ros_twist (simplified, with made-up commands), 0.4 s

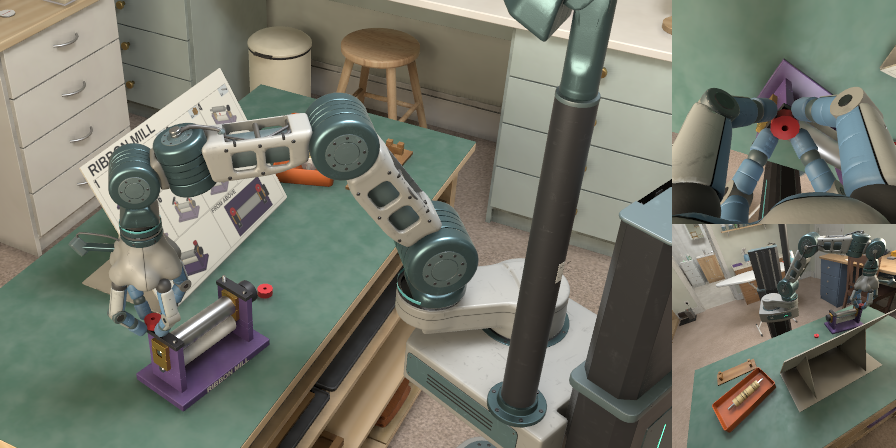R 378 516 137, 0 0 -100, -2 -100 0, 26, tips 0 -22 157, 23 0 157, 0 23 158, -22 0 157. Base. Camera -579 1028 1090, 59 -55 -59, -67 -74 2

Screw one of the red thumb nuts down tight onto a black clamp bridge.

twist: {linear: {x: 0.001, y: 0.000, z: -0.001}, angular: {x: 0.00, y: 0.00, z: 2.17}}
gripper: {position: 0.034}
thumb: {thumb_x: 0.000, thumb_y: -0.003, thumb_z: 0.000}
index: {index_x: 0.000, index_y: 0.000, index_z: 0.000}
middle: {middle_x: 0.000, middle_y: 0.006, middle_z: 0.000}
ring: {ring_x: -0.003, ring_y: 0.000, ring_z: 0.000}
cmd_vel: {linear: {x: 0.000, y: 0.000}, angular: {z: 0.000}}
